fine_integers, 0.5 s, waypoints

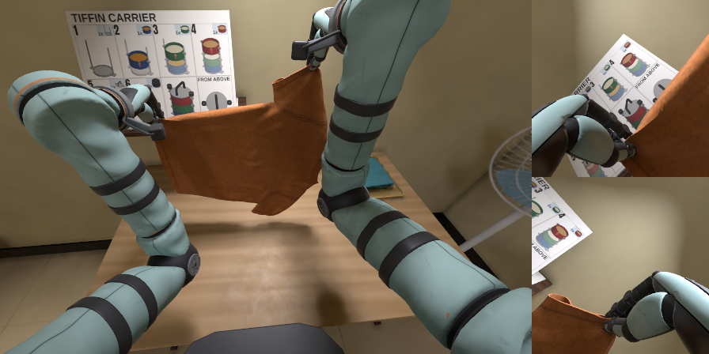R 513 -131 1323, 53 0 -85, 85 0 53, 0, tips 14 32 105, 18 41 105, 4 40 106. L 514 186 1219, 50 0 -86, -86 0 -50, 0, tips 12 -31 105, 19 -43 106, 2 -42 106. Base. Head -5 42. Camera 110 -7 1439, 69 -7 -72, -9 -100 1
51278,-13148,132280,19045,19088,5462,0,1362,3249,10480,1827,4063,10494,385,3961,10621,51356,18633,121871,-19266,19272,-5231,0,1224,-3149,10452,1898,-4300,10570,227,-4158,10562,0,0,0,-883,7334

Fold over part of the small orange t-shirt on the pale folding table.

51275,-13126,132238,19037,19035,5453,0,1385,4509,10034,1728,3460,10251,407,3424,10347,51355,18674,121800,-19247,19229,-5245,0,1525,-5272,9561,1575,-2702,9832,386,-3390,10132,21,4,0,-880,7328
